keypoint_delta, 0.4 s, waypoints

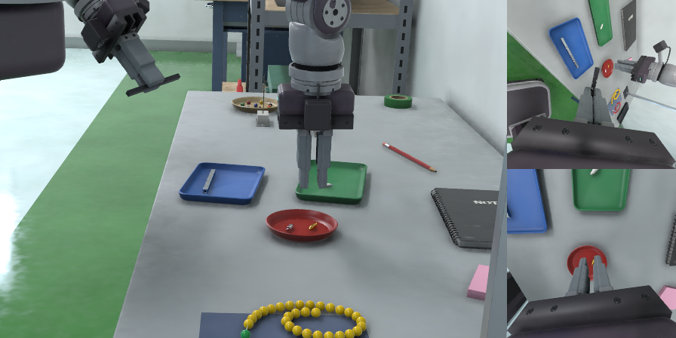R 90 331 1022, 3 100 5, 100 -3 2, 13. L -143 236 1166, 60 70 -39, 47 -70 -53, 6. Camera 1201, 1 30 95, 100 -3 0

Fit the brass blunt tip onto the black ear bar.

R489509464500499504493501474 L500500500497504503503496497
